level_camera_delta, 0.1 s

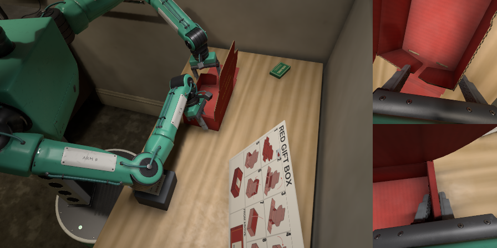R 7 881 648, 40 87 -29, -33 -16 -93, 19. L 33 841 891, 23 97 -4, -96 24 17, 96. Base. Camera 905, -7 80 60, 100 8 0

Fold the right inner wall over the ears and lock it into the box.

R501507497497501496510 L500508502501499504499 B500500501
